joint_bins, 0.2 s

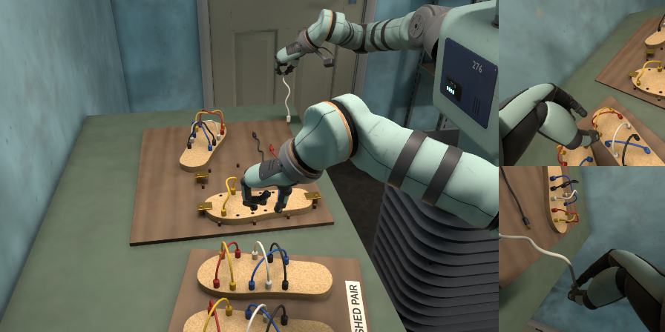R joints 19 68 -2 139 79 -133 76, 412 -397 175, 1 -56 -83, 100 0 1, 1, tips 13 30 104, 13 49 105, 5 38 53. L joints 67 74 -45 100 104 -73 51, 564 249 209, -8 -19 -98, -96 27 2, 15, tips 12 -20 105, 13 -58 105, 5 -37 62. Torso joints 221. Base. Camera 650 758 632, -10 -82 -56, -99 12 0

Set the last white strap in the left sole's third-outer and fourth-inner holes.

148 147 133 128 174 117 157 0 128 128 128 128 128 128 128 128 128 128 128 128 128 128 128 128 47 128 128 128 128 128 128 128 128 128 128 128 128 128
